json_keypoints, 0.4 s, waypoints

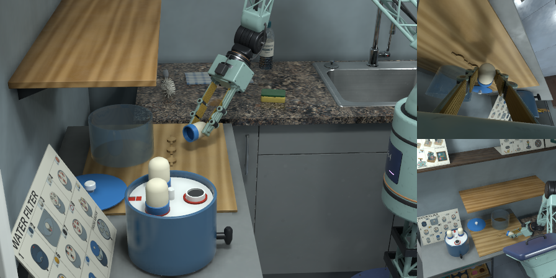R 760 -91 81, 51 47 -72, -68 73 -1, 51. Camera 837 1749 946, -5 -89 -45, -100 5 0
{"arm": {"points": [698.8, -147.1, 167.8, 784.4, -116.8, 81.6, 735.6, -64.6, 81.2]}}

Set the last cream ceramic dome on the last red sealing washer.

{"arm": {"points": [741.1, -22.5, 249.3, 788.2, 17.2, 142.4, 735.9, 41.5, 143.9]}}
